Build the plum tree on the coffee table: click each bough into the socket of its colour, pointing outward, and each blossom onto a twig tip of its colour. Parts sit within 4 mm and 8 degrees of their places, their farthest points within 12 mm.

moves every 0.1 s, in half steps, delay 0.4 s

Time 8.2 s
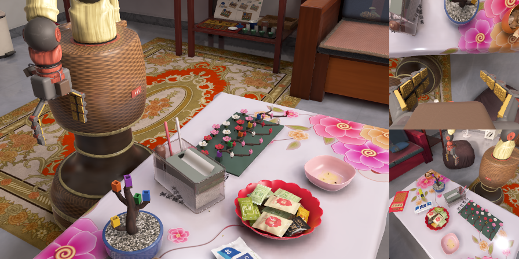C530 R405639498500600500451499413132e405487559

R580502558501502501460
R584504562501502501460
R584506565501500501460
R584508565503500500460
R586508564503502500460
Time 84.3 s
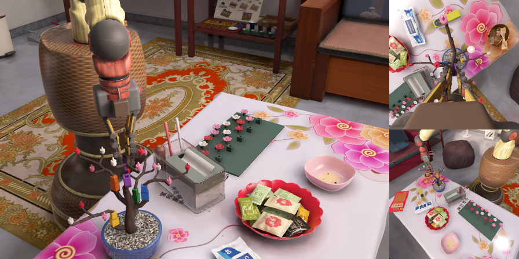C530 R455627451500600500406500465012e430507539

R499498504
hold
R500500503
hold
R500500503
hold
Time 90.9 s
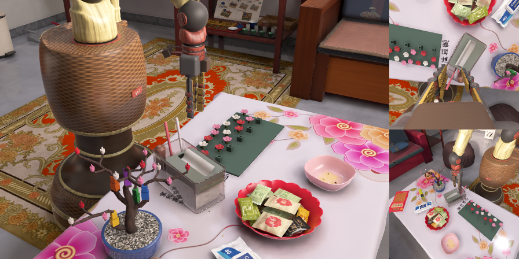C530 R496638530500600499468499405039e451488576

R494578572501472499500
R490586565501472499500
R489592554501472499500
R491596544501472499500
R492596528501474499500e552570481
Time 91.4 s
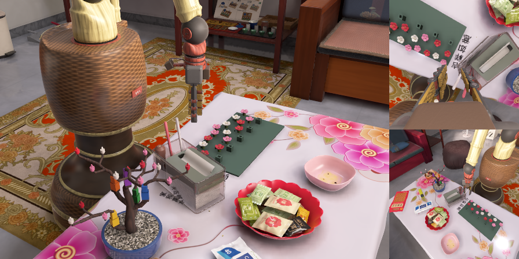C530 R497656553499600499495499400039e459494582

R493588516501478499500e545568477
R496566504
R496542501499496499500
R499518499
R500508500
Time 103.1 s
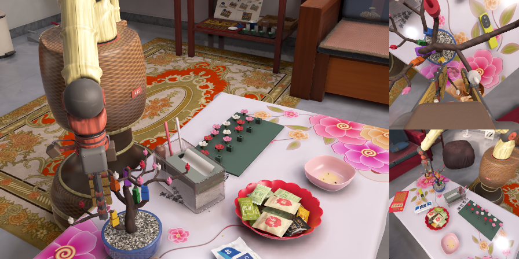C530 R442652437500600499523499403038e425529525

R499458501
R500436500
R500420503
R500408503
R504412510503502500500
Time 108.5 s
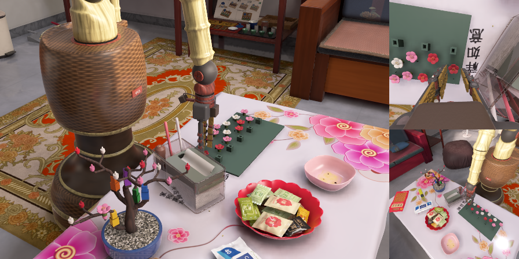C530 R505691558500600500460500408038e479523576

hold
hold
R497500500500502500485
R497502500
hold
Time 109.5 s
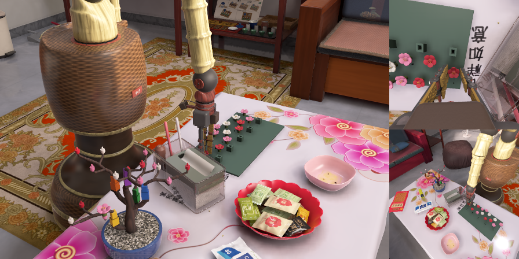C530 R506697558499600500459500409030e482529575

R500488500501500499495
R499468499
R499440496
R494420492
R488406483
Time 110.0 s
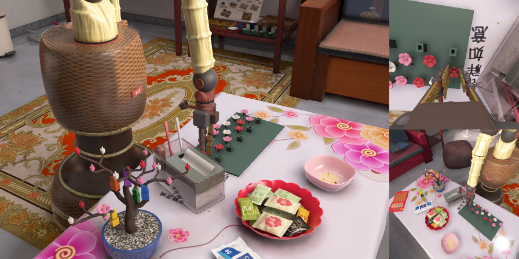C530 R506696558499600500459500409027e481529575

R481400476
R478400465
R473406457
R465412450
R460416444
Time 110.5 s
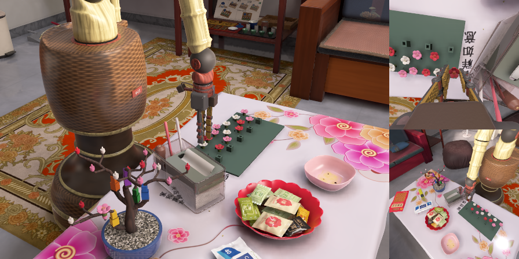C530 R504676556501600500459500409026e474514577

R455422437
R454428433
R449434429
R448438424
R447446423
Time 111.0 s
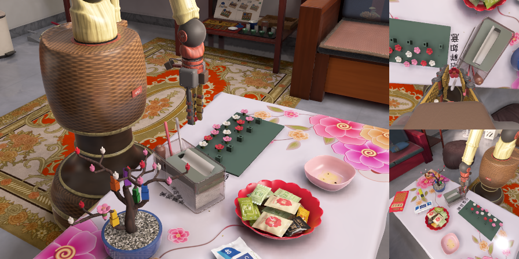C530 R495651543501600500459500409026e458494578

R444450420
R441456417
R441460415
R439470416499498501500
R439474413
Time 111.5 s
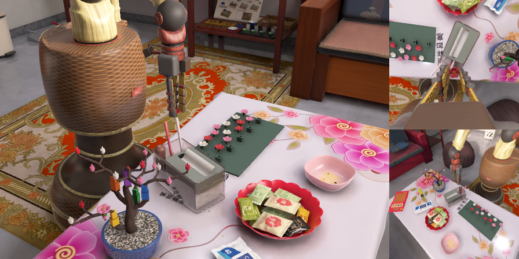C530 R481634523500600501459501409026e443485575

R438478412
R438482412
R437488413
R437496413497500500500
R437502413
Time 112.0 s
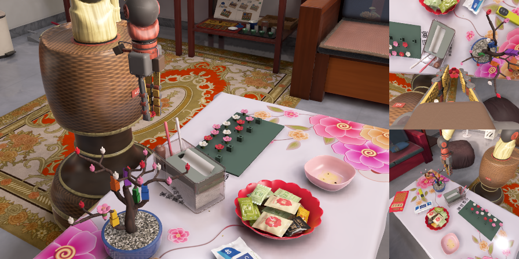C530 R464625500500600501460501408026e433484568

R438508415
R439512413
R438520415
R439530416
R442540422
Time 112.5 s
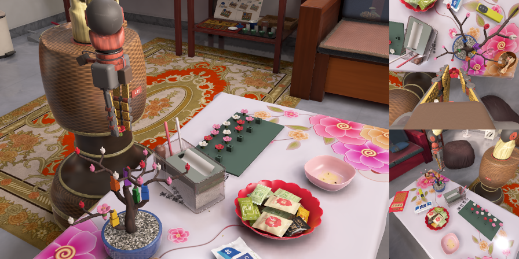C530 R447623476500600501460501408026e425489556

R450550431
R460554444
R475550468
R491536489
R500520500
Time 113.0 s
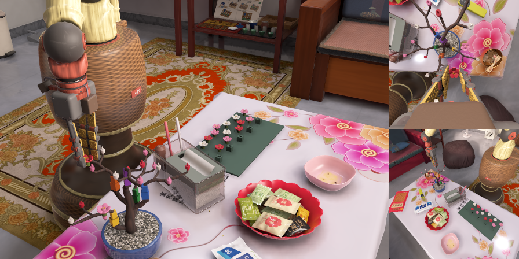C530 R430630453500600501460501408026e419503540

R501508501
R500502503
hold
hold
hold
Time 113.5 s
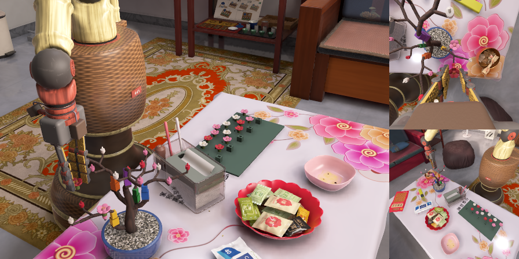C530 R426640446499600500460500408026e416513533

hold
R500500503
R501498504
hold
hold
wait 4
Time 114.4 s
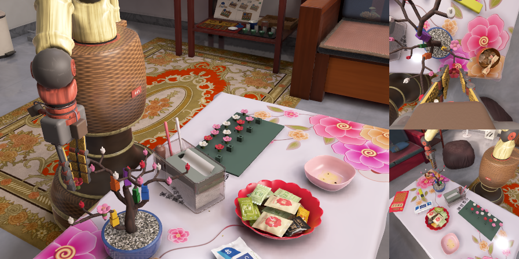C530 R426640446500600500460499408026e416513533

R500514503
R500528503
R499542504
R500544503
R499538504
R500528503
R499522504
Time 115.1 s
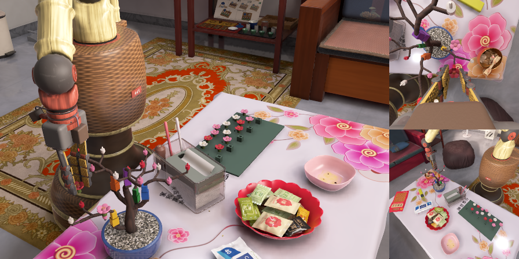C530 R426644446500600500460500408026e416515532

R499524507
R500520506
R499524507
R499526507
R500526508501500499500
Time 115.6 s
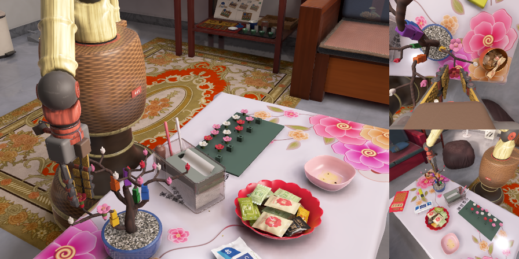C530 R426652447500600500460499408028e417520529

R502520507
R502512507
R501504504
R500498503
hold
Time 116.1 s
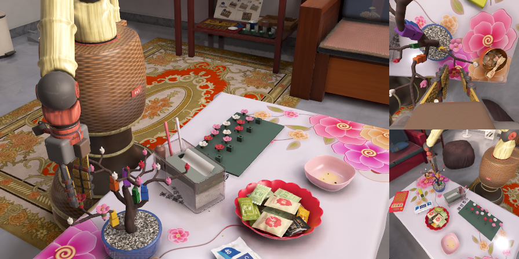C530 R426652447500600500460499408029e417521529

hold
R500496503
R500494503
hold
hold
R499494501499500499510
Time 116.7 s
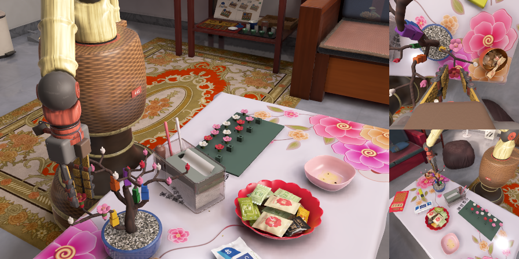C530 R426652447499600500460500408029e417520529

R499494501499500499509
hold
R500496500
hold
hold
R499502504
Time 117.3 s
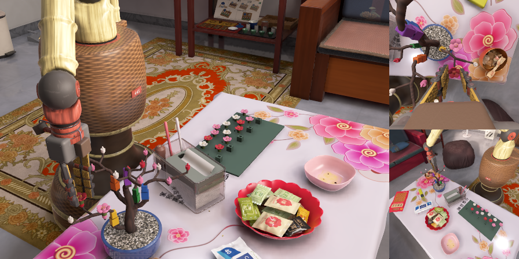C530 R426652447499600500460499408029e417520530

R500488503
R500470503
R501448504
R504432510
R516428527500496500500
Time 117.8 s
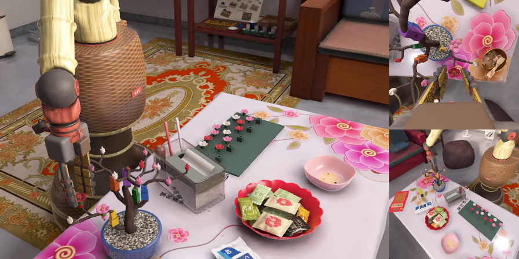C530 R426651447500600500460500408039e417520530

R528434549503494500500
R539444569503494500500
R549454581500494500500
R554464588500494500500
R554470591501494501500
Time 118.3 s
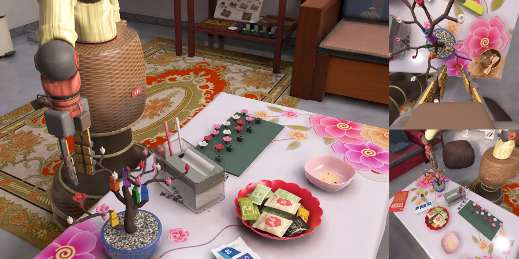C530 R429635451500600499462499408039e417509535

R554476591503494500500
R555482593501494499500
R555488593501494499500
R556492594503492500500
R556494594503492500500
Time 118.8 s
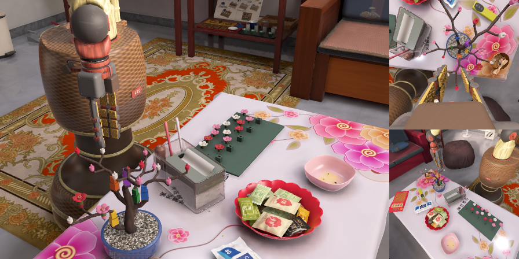C530 R443624473499600499467499406039e423493552

R556498594501494499500
R556502594501494499500
R556504594501494499500
R556508594501494499500
R555512593501494499500
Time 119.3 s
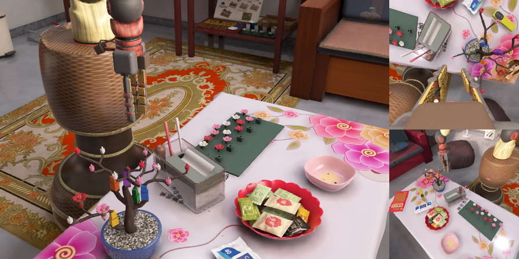C530 R458621498499600499473499404039e428483567

R555514593503494500500
R556518591503492500500
R556522591501492499500
R555524593501494499500
R555526593501494499500
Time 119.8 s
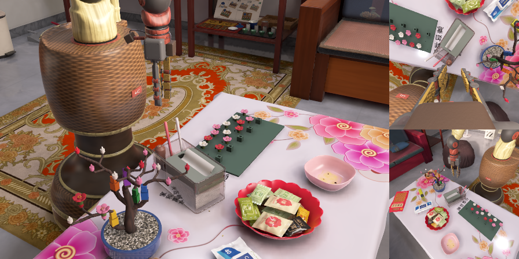C530 R474623523500600499479499402039e434478581

R555528590501494499500
R554532588501494499500
R554536588501492499500
R552540587501492499500
R552542584501494499500
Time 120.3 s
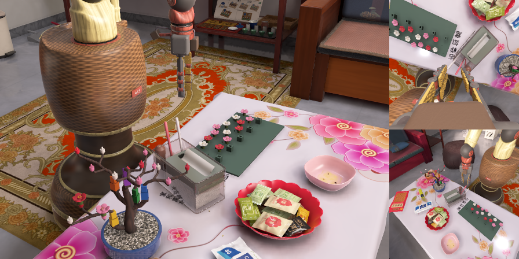C530 R489629548499600499485499401039e442478590

R552546584501494499500
R551550583503494497500
R549554581503494497500
R549558579501492499500
R546562576501492499500
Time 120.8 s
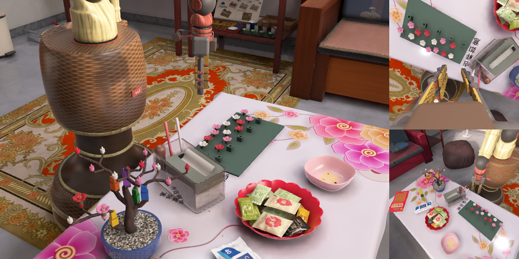C530 R504639572499600499491499400039e454482598

R543568573501494499500
R542572569501494499500
R541578564503494497500
R536586557503494497500
R530592549500492497500
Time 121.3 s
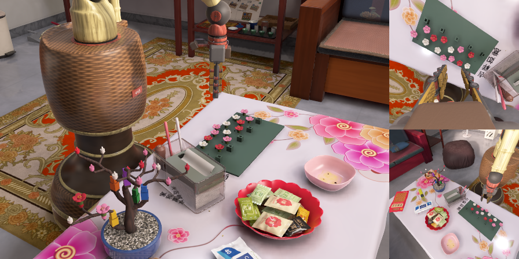C530 R517654594499600499497499400039e470492606

R522594535500494497500
R514588522501494499500
R507568510
R500544503
R499522499
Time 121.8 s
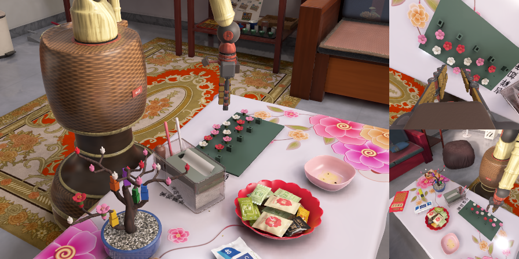C530 R527676610499600499504499400039e487510615

R499510499
hold
hold
hold
hold
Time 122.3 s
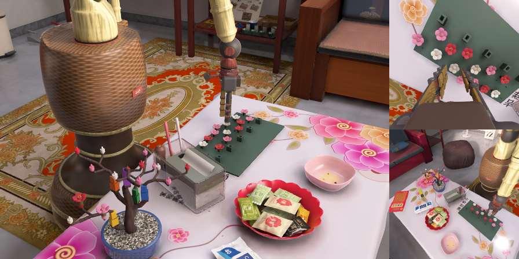C530 R529689612499600500506500400039e494523616

hold
R499502499
R497502497
hold
R499500499
hold
R500502500
R500508500
R500514500
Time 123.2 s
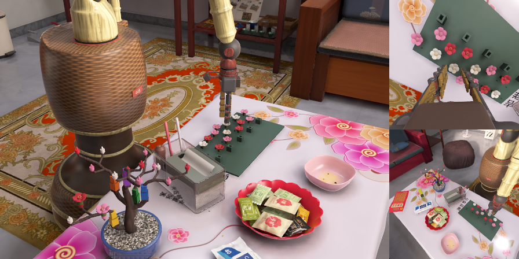C530 R529690611500600500506500400039e494524615

R500522500
R500528500
R500526500
R500518500
hold
hold
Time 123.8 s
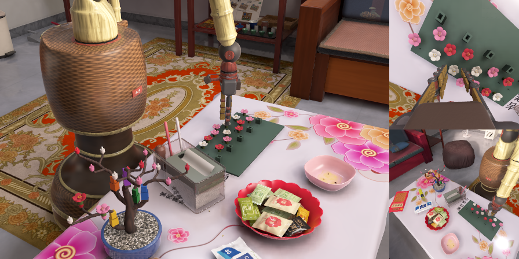C530 R529693611499600500505500400039e495526615

R500500500501498499485
hold
hold
R499500499
hold
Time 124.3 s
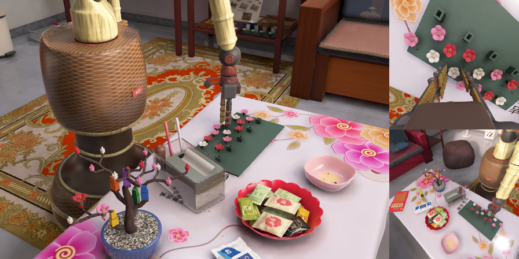C530 R529696611500600500506500400039e496530615

Re511496503
hold
hold
R500500500499500499495
hold
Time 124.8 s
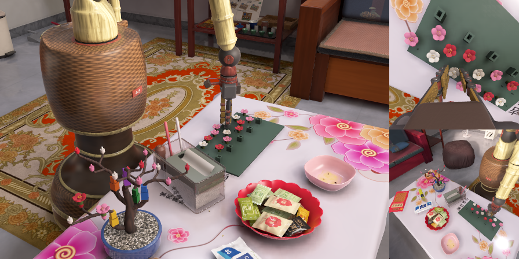C530 R529696611500600500506500400028e496530615

R499500499500500500500
hold
hold
hold
hold
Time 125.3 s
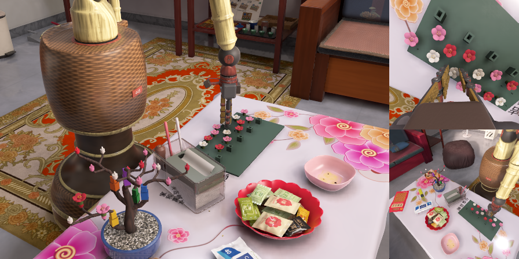C530 R529696611500600500506500400027e497529615

R499488501
R497470500
R496444493
R490424485
R483414469
R472416451
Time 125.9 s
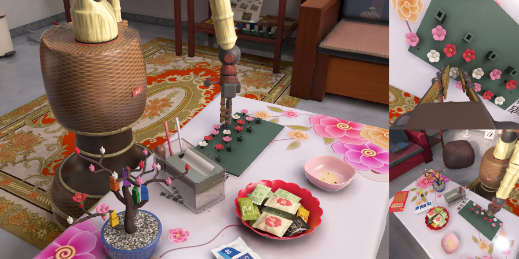C530 R529694611500600500506500400026e497529615

R464424437
R458432428
R454440424
R452448420
R451454416
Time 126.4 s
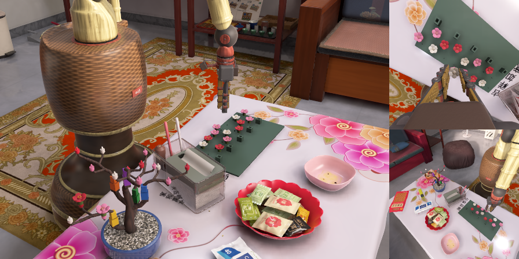C530 R525673603501600500506500400026e487511611

R448458413
R448462413
R448464410
R448468410
R446472409
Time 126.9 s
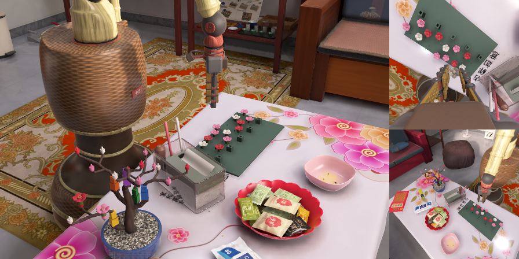C530 R512658582501600500506500400026e472497600

R446474409
R445474407500500500500
R445476407
R445478407
R446480409
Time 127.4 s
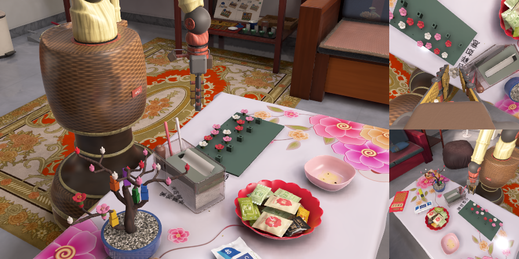C530 R498648558500600500506500400026e459490588

R448482407
R445482407
R445484407
R445484407
R445484407
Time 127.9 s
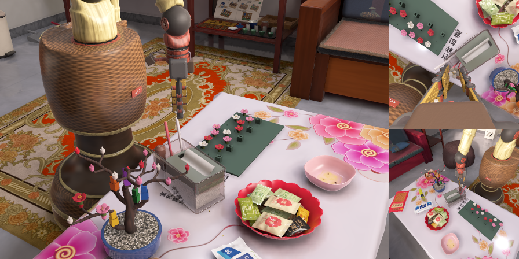C530 R484641533501600501506501400026e447487578

R445486407
R448488407
R446488409
R446488409
R445490410
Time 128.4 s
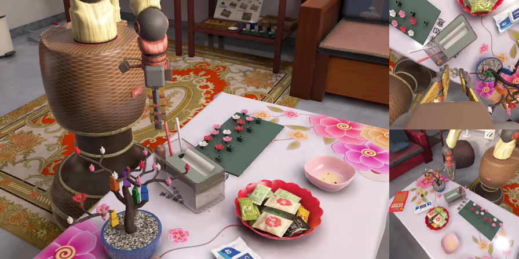C530 R469636508500600501506501400026e438488567

R446492409497500500500
R446492409
R446492409
R446494409
R446494409
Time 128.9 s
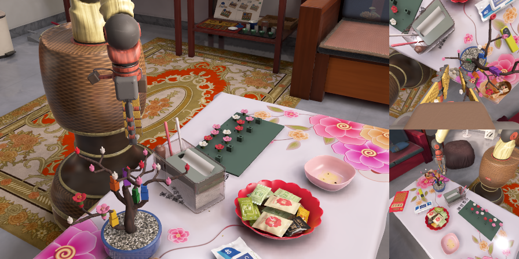C530 R454633483500600501506501400026e430493555

R446498412
R446500412
R446504412
R448510413
R454518424
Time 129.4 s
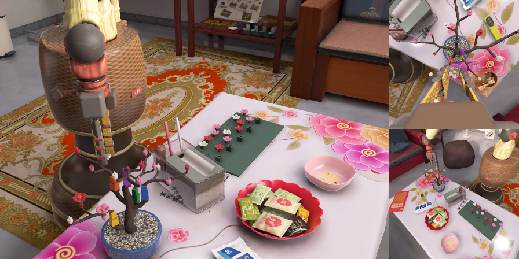C530 R439631457500600501506501400026e423502542

R464526440
R480528464
R491526486
R499516499
R500508503
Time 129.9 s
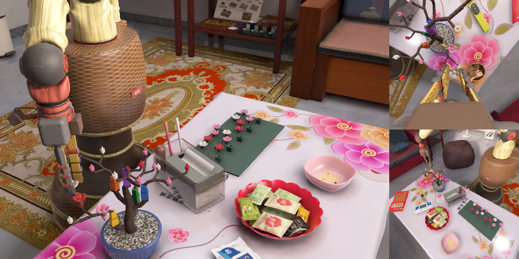C530 R426634434500600501506501400026e416518528

hold
hold
hold
hold
hold
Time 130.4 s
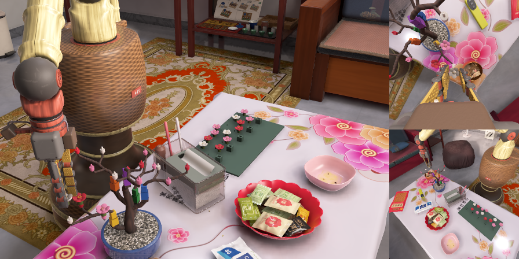C530 R424638430500600500506500400026e415525525

R499500504
R500500506
hold
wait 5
R499512504
R496526504
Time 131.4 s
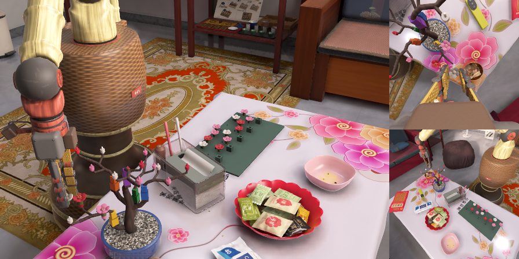C530 R424638431500600500506500400026e415525525

R496538504
R497540503
R500534503
R500528503
R499522504
R499524507
R499522507
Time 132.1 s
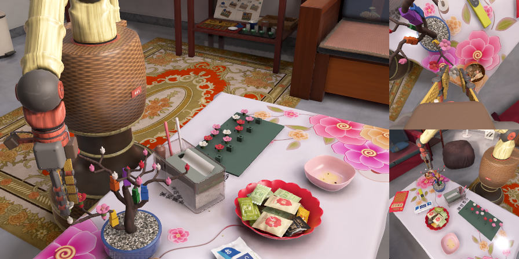C530 R423646431500600500506500400026e415529523

R500524508
R500526508
hold
R502518510
R503510508
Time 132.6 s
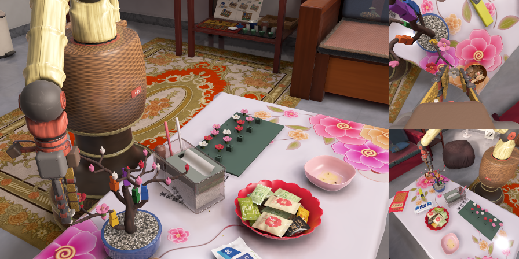C530 R423650431500600499506499400028e415532522

R502502507
R501496504
R500496503
hold
hold
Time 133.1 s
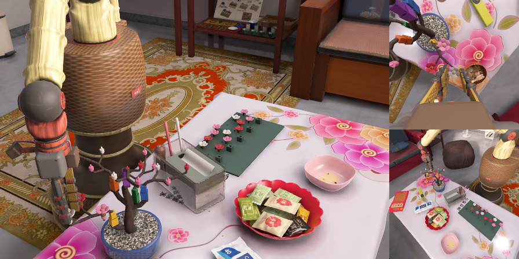C530 R423650431500600500506500400029e415532522

R500496503500500497510
R500496503500500497509
hold
hold
hold
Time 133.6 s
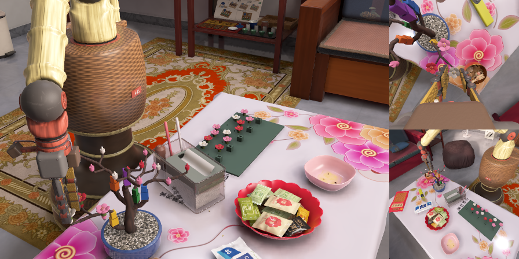C530 R424650431499600500506500400029e415531523

hold
R499494501
R499480501
R506462511
R516448527
